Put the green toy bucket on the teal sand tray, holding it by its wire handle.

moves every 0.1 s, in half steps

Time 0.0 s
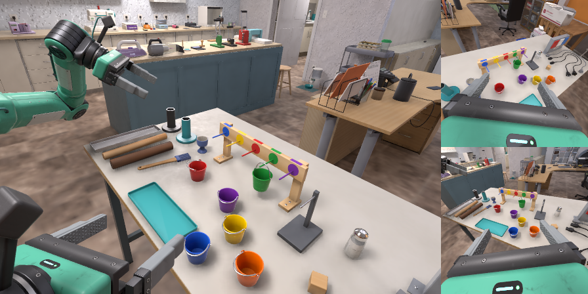C531 R473566309536536586593488466110e430617208 L452553415586550504504501400110e360587466

R497498497 L497498497
R497494497 L497494497
R499482499e500484500 L497482497e500482500
R499468499e499470501 L499466499e500468500
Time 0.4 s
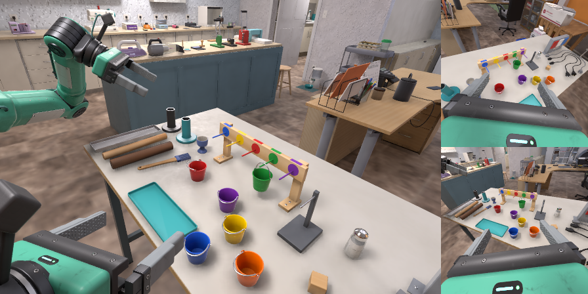C531 R473564308536537586593488466110e431616208 L452551415586550504504501400110e361586466

R497454497e500456500 L497452497e499454501
R497446497e506450503 L497444497e499442504
R497444497e506450503 L497446497e500444503
R499450499e501454501 L499450499e500450503
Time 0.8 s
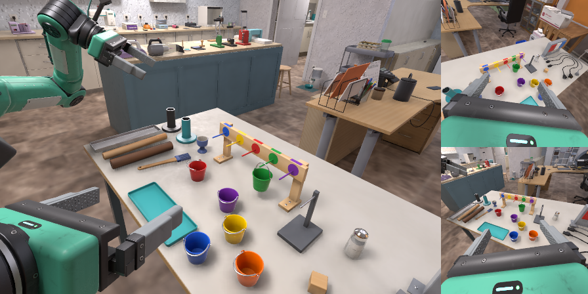C531 R472553308536537586593488466110e431606208 L452540415586550504504501400110e361575467

R499454499e500456500 L499452499e500454500
R497454497e500456500 L497452497e500454500
R497454497e500456500 L497454497e499454501
R497456497e500458500 L497456497e499456501
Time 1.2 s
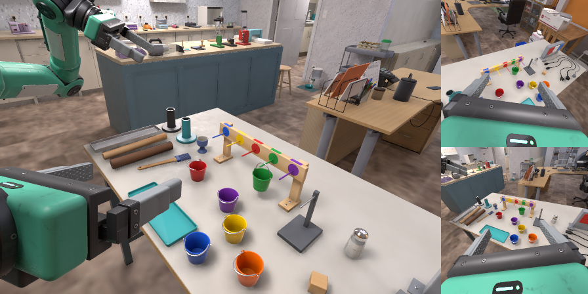C531 R473543308536537586593488466110e432596208 L452530415586550504504501400110e361565467

R499460499e497462500 L497458497e499460499
R497470497e490468499 L497468497e499474496
Re491484497
R497496497
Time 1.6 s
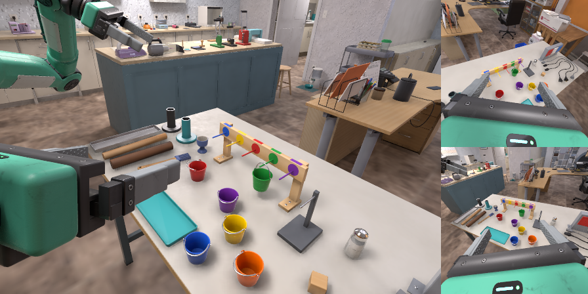C531 R472539308536537586593488466110e430590208 L452525415586550504504501400110e361560466

hold
hold
hold
L510508496490494499494
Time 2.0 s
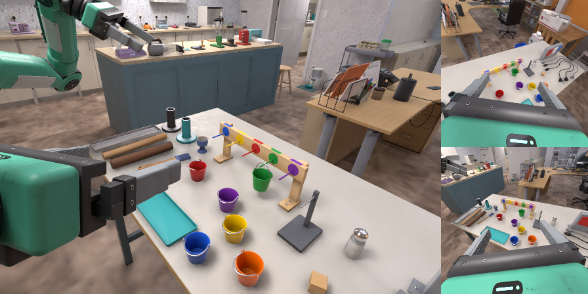C531 R473538309536537586593488466110e430590208 L452526415586550504504501400110e361560466

L527520493479488499488
L538530490472484500500
L544534490469480500494
L545538488467478499500
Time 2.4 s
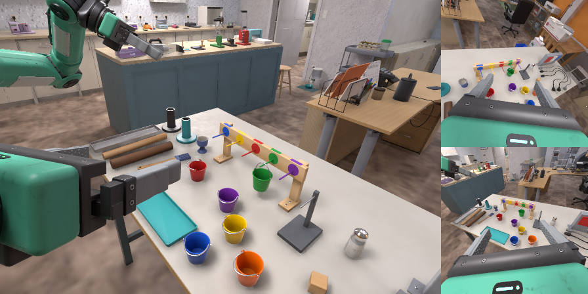C531 R473538309536537586593488466110e430590208 L460532414586551504515483403092e361558467

L545538488467478499494
L545538488466478500500e523482503
L547538490467478502495e537498497
L548540488467478502500e549524487
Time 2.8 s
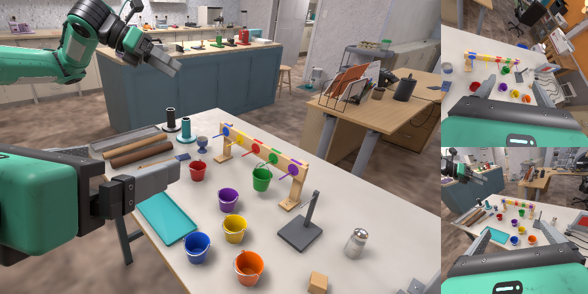C531 R472538308536537586593488466110e431590208 L471542412584553506533458415081e366555467

L549540490467476502494e559548477
L548540488469476503500e565564468
L548540488469476503494e568566460
L548540488472476503500e562564457
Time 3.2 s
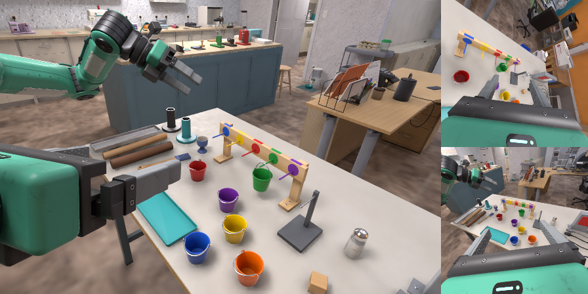C531 R473538309536537586593488466110e430590208 L481550410582556508546443432069e378566461

L548542488472474503494
L548542488472472506500
L551544488472472506494
L551542488473472504500
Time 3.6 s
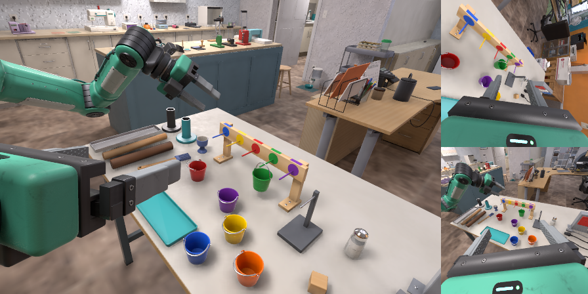C531 R473538308536537586593488466110e430590208 L492559408578561512559433456057e390577452

L549544490475470506494
L549544490476470504500
L549544490477470506495
L549544490477468506500
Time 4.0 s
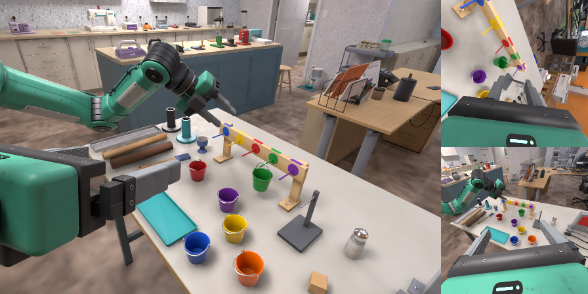C531 R473538308536537586593488466110e430590208 L504570406571568517570430486046e400585441

L549544490479468507494
L549546490480468509500
L548544491480466509494e550520437
L549544490482464507500e550516435
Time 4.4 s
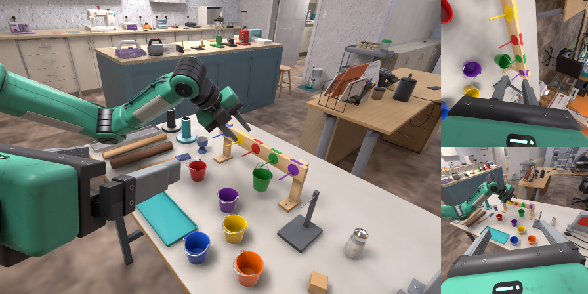C531 R473538308536537586593488466110e430590208 L515581405562575523574435514034e411589429

L548546491484464507494e549510436
L547546493486466509500
L544550495487464510500
L541550501489464509500
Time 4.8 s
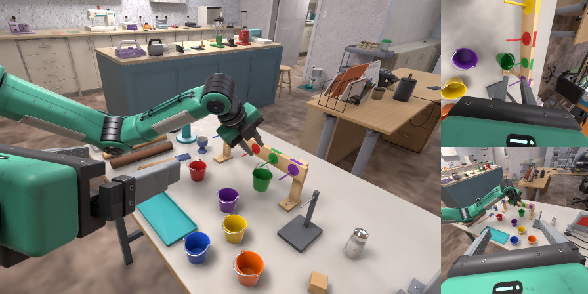C531 R473538308536537586593488466110e430590208 L525590404551581528572441537028e420590417

L537552505490464510500
L528546508493470507500
L518534510496478507500
L507518507497488503500
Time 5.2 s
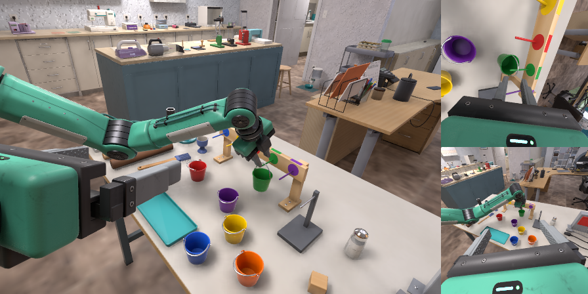C531 R473538308536537586593488466110e430590208 L532601405538586534565449556028e427589408

hold
hold
L497496500
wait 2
L497496500
hold
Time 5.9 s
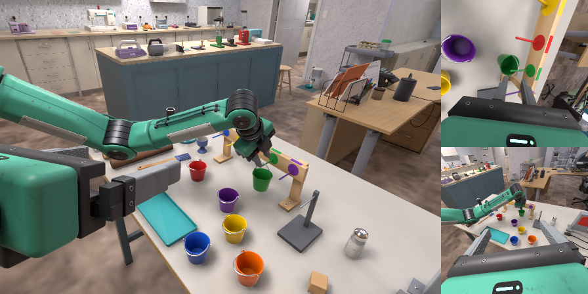C531 R473538308536537586593488466110e430590208 L532601405538586534564449557028e427589408

L496496499
hold
hold
hold
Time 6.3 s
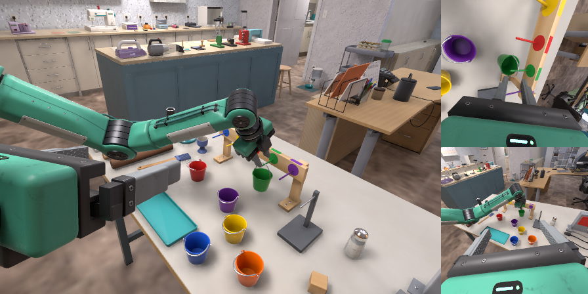C531 R473538308536537586593488466110e430590208 L531601405538586534564449557028e427589408

L504510501
L510524504500502500500
L514536508
L516538513
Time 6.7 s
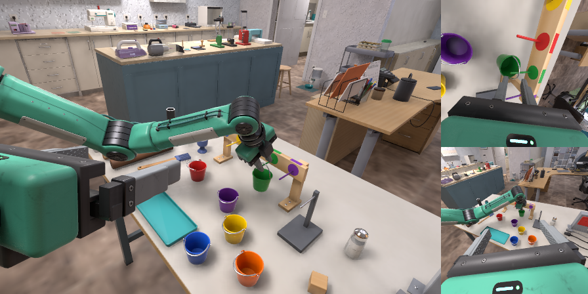C531 R473538308536537586593488466110e430590208 L534605406539586534565449556028e427589408

L513534513
L510524510
L504512504
hold
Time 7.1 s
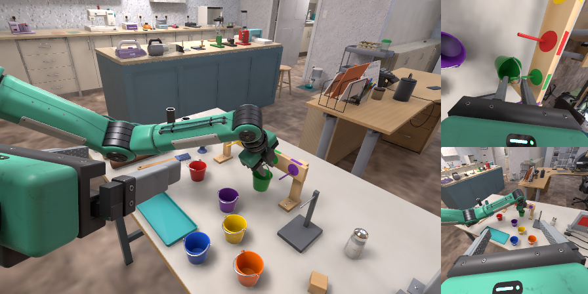C531 R473538308536537586593488466110e430590208 L536611408538586534565449556028e427590407

hold
L497496500500500500472
hold
hold
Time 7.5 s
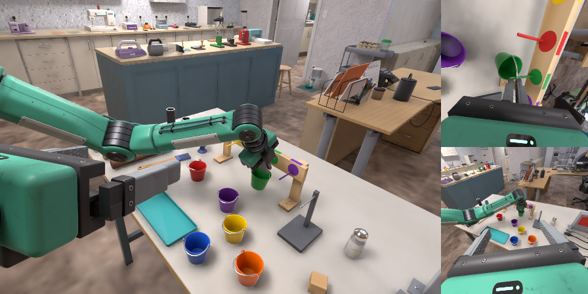C531 R473538308536537586593488466110e430590208 L536611409538586534565449556003e427590407

hold
hold
hold
hold
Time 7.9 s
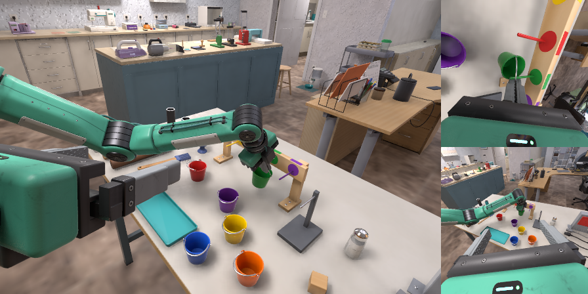C531 R473538308536537586593488466110e430590208 L536611409538586534565449556002e427589407

L489492492
L477484480
L466480472
L456482465
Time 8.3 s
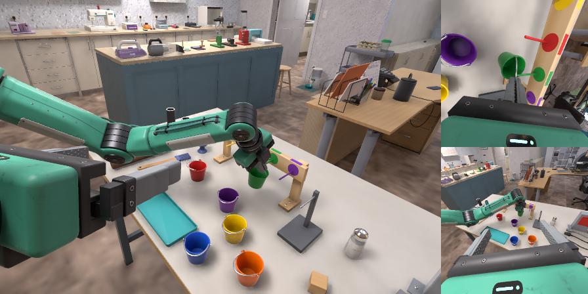C531 R473538308536537586593488466110e430590208 L531608404539586534565449556002e425591407

L450488459
L444488454
L444468454
L440450458500502500500
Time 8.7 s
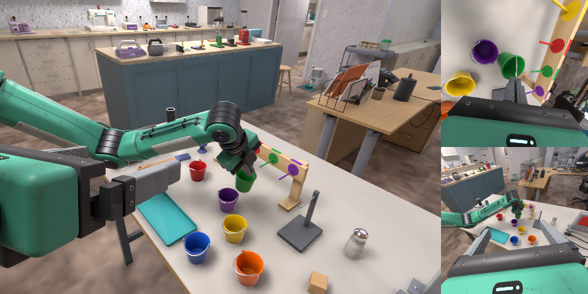C531 R473538308536537586593488466110e430590208 L520603395539586533565449556002e421596407

L423452467499508501500
L404470475497514503500
L392484481494520503500
L387494487494524503500
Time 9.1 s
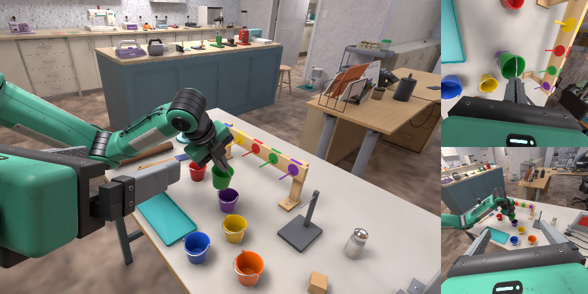C531 R472538308536536586593488466110e430590208 L500598389542587526571451550002e412601412

L384498487494526503500
L384498487494526503500
L384498487493526501500e423514547
L384500487494526503500e421488577
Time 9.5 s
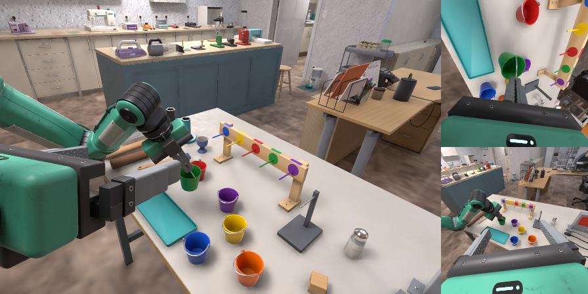C531 R473538308536536586593488466110e430590208 L479598387545588516579453539002e395606421

L385504488494526503500e419460602
L391514488493526504500e416438611
L415536489493522504500e419444591
L448552491494518503500e427468554
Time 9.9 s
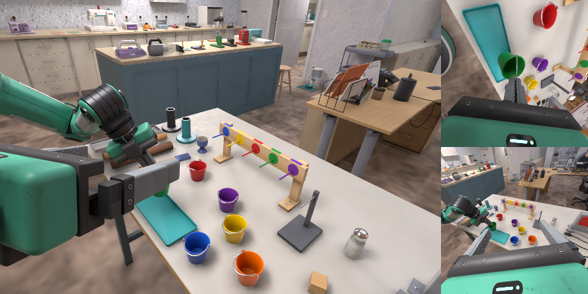C531 R472538308536537586593488466110e430590208 L456603384545589504586456525002e378596442

L473550493496514501500
L490536496497510500500
L496518499
L499504499
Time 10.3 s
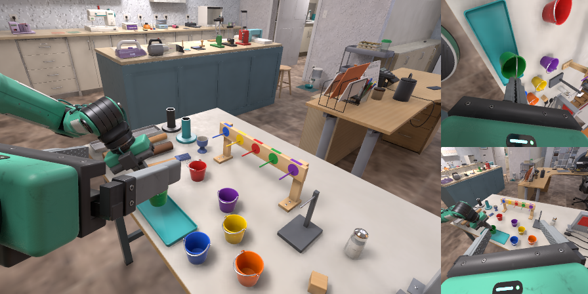C531 R473538308536537586593488466110e430590208 L454610384545589499588456521002e369595445

L499498499
hold
hold
hold
L499514501497500500500
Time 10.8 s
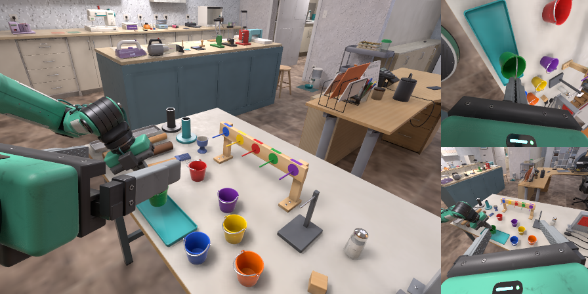C531 R473538308536537586593488466110e430590208 L455610384545589499587456521002e369595445

L500530503
L500538503496500499500
L499538501494500497500
L499530501496500499500
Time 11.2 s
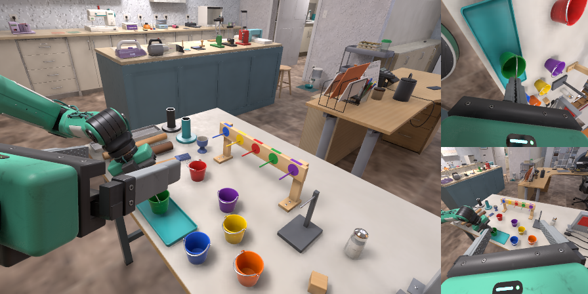C531 R473538308536537586593488466110e430590208 L455618384545589496587457523002e364595446

L499520499
hold
hold
hold
L497500500500500500520
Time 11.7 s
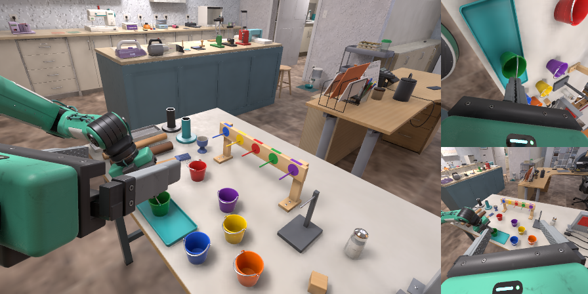C531 R473538308536537586593488466110e430590208 L455620384545589496587457523002e363596445

hold
hold
hold
L499496499
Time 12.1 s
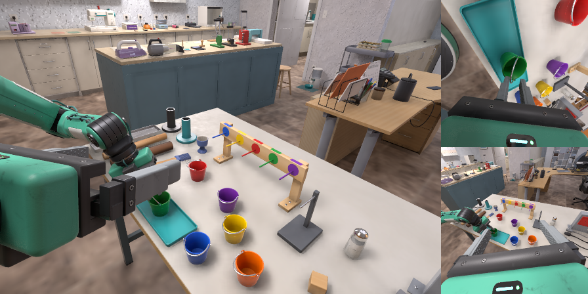C531 R473538308536537586593488466110e430590208 L455620384545589496587457523022e362596446

L493486499
L486472500500500500516
L483458500
L483448500500500500516e511490508
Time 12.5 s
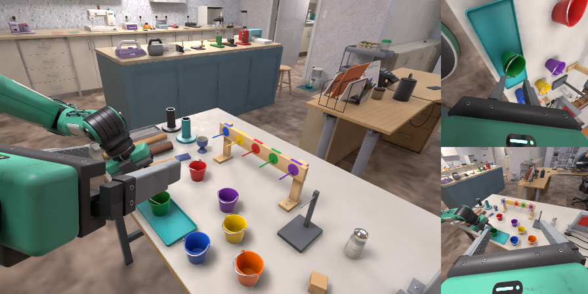C531 R473538308536537586593488466110e430590208 L453615385545589496587457523038e363594447

L486436500e523490505
L492428500500500500516e534488505
L496436499e535488504
L497450500e530492501
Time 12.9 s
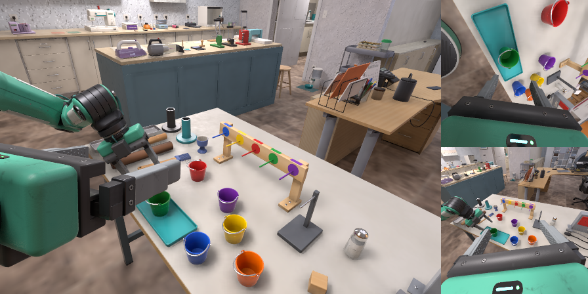C531 R473538308536537586593488466110e430590208 L451602385545589495587457523070e368591448

L497472500
hold
hold
hold
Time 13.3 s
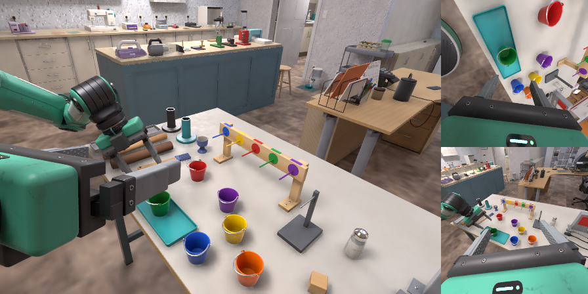C531 R473538308536537586593488466110e430590208 L451598385545589495587457523070e370591449

L499498499
hold
hold
hold
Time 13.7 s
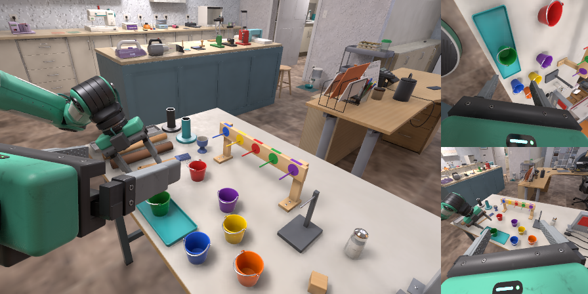C531 R473538308536537586593488466110e430590208 L451598385545589495587457523070e370591449

hold
hold
hold
hold
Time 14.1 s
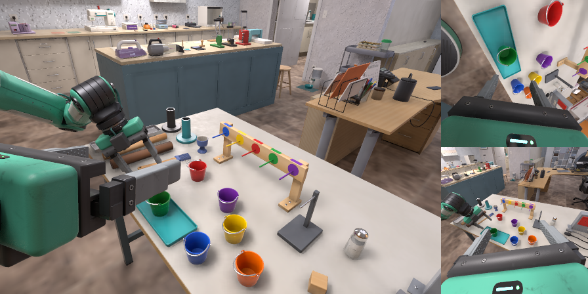C531 R473538308536537586593488466110e430590208 L451598385545589495587457523070e370591449

done
